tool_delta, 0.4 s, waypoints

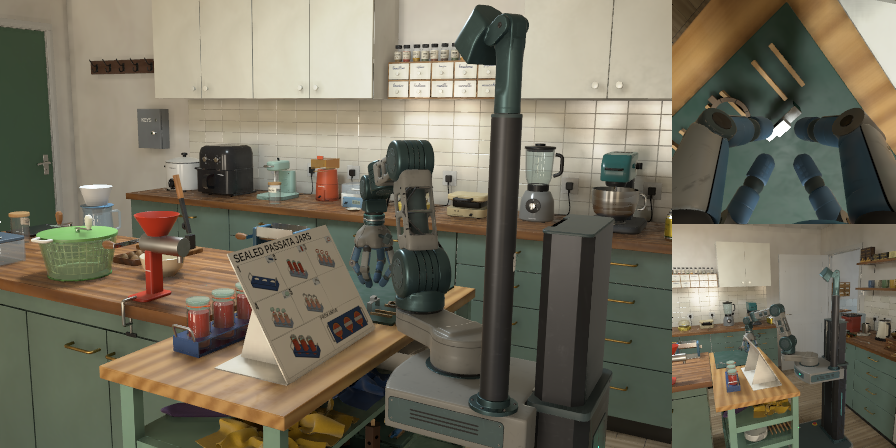R 107 485 1895, 0 100 0, -90 0 43, 36, tips 0 -28 158, 27 0 157, 0 27 157, -27 0 157. Base. Camera 578, 0 17 99, 100 -1 0

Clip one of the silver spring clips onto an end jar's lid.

R496500512500499500501t500500500i500500500m500500500r500500500 B500500500
